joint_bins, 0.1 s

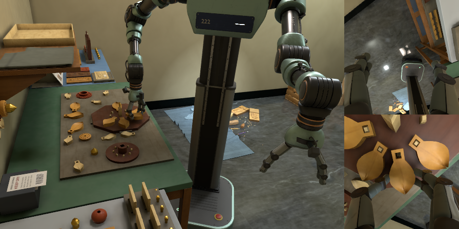R joints -58 41 115 26 -53 -140, 109 -382 62, 0 0 -100, -94 34 0, 46, tips 0 -32 145, 12 32 146, -12 31 146. L joints 51 0 47 0 -98 90, 656 237 261, 0 0 -100, 0 -100 0, 126, tips 0 75 145, 12 -74 147, -12 -74 147. Torso joints 873. Base. Camera 1282 5 720, -87 -15 -47, -19 98 5

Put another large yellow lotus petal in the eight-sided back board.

128 128 128 128 128 128 64 128 128 128 128 128 128 128 128 128 128 128 128 128 128 128 255 128 128 128 128 128 128 128 128 128 128 128 128 128
